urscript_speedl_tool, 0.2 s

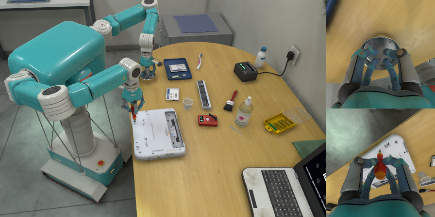R -103 796 817, 2 100 1, 94 -3 34, 17, tips 0 -16 122, 14 0 122, 0 14 122, -16 0 122. L -64 899 1207, 0 100 0, 16 0 -99, 22, tips 0 17 123, 17 0 123, 0 -18 124, -17 0 123. Base. Camera 1674, 2 69 72, 100 -3 0

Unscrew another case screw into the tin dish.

speedl(in_tool([0.000, -0.008, 0.000, 0.00, 0.03, -2.19]), a=5) # right
rq_move(251) # right
set_thumb([0.000, 0.000, 0.000]) # right
set_index([0.000, 0.000, 0.000]) # right
set_middle([0.000, 0.005, 0.005]) # right
set_ring([0.000, 0.000, 0.000]) # right
speedl(in_tool([0.000, 0.000, 0.000, 0.00, 0.00, 0.00]), a=5) # left
rq_move(212) # left
set_thumb([0.000, 0.000, 0.000]) # left
set_index([0.000, 0.000, 0.000]) # left
set_middle([0.000, 0.000, 0.000]) # left
set_ring([0.000, 0.000, 0.000]) # left
set_base([0.000, 0.000, 0.00])
